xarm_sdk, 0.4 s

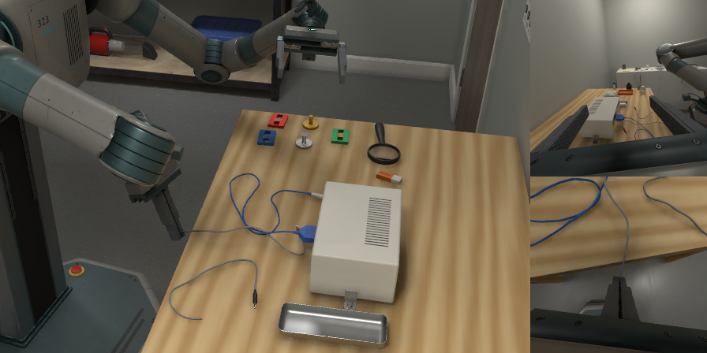R 423 -96 776, 36 -7 -93, -18 -98 0, 2. L 639 195 1074, 29 -95 -13, -95 -30 8, 128. Camera 1013 -1263 1824, -26 78 -57, 95 32 2
right.set_servo_cartesian([422.9, -96.2, 776.3, 179.7, -21.7, -10.0])
right.set_gripper_position(13)
left.set_servo_cartesian([639.1, 194.9, 1074.5, 147.1, -81.3, -40.0])
left.set_gripper_position(850)

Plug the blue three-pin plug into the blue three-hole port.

right.set_servo_cartesian([412.5, -92.7, 770.8, 179.8, -21.7, -10.0])
right.set_gripper_position(0)
left.set_servo_cartesian([639.1, 194.9, 1074.5, 147.6, -81.4, -40.5])
